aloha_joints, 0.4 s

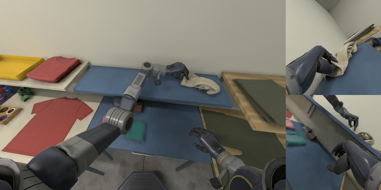R joints 20 -34 33 123 -98 72 102, 305 -266 1003, 47 18 -87, 80 32 50, 40, tips 15 19 124, 21 74 125, 4 74 125, -12 75 122, -28 77 109. L joints -26 65 6 31 76 -65 -81, 591 -251 1178, 4 -74 -67, -4 67 -74, 0, tips 15 -40 124, 23 -52 126, 6 -42 123, -13 -47 121, -28 -49 109. Torso joints 708. Base. Head 0 48. Camera 112 -2 1567, 67 0 -75, 0 -100 0
[-0.454, 1.138, 0.112, 0.537, 1.323, -1.130, -1.415, 0.00, 0.015, -0.040, 0.124, 0.023, -0.052, 0.126, 0.006, -0.042, 0.123, -0.013, -0.047, 0.121, -0.028, -0.049, 0.109, 0.340, -0.588, 0.582, 2.148, -1.706, 1.257, 1.781, 0.42, 0.015, 0.019, 0.124, 0.021, 0.074, 0.125, 0.004, 0.074, 0.125, -0.012, 0.075, 0.122, -0.028, 0.077, 0.109, 0.708, 0.000, 0.000, 0.000, -0.001, 0.839]

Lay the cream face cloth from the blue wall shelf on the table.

[-0.453, 1.131, 0.100, 0.595, 1.301, -1.126, -1.360, 0.00, 0.021, -0.076, 0.103, 0.018, -0.027, 0.114, 0.005, -0.037, 0.119, -0.013, -0.047, 0.122, -0.028, -0.049, 0.109, 0.341, -0.589, 0.581, 2.148, -1.706, 1.257, 1.780, 0.42, 0.015, 0.019, 0.124, 0.021, 0.074, 0.125, 0.004, 0.074, 0.125, -0.012, 0.075, 0.122, -0.028, 0.077, 0.109, 0.708, 0.000, 0.000, 0.000, -0.003, 0.841]
